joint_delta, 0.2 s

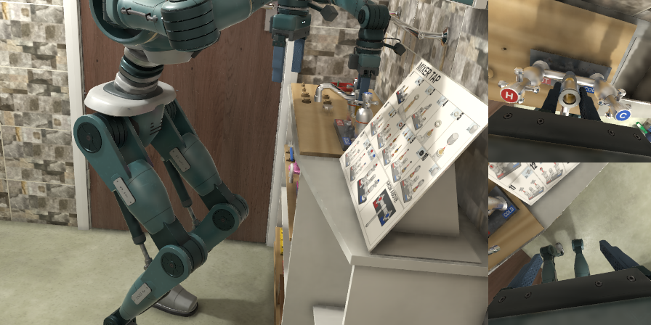R joints 90 37 -71 112 -83 107 -104, 397 -125 968, 0 0 -100, 0 -100 0, 110. L joints 100 34 -106 89 98 -80 74, 511 164 864, 1 -1 -100, 36 -93 1, 34. Torso joints 306. Base. Camera 751 -1166 1204, -36 85 -38, 91 41 7

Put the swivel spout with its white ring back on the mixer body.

L494499499497498503498489 B500500500
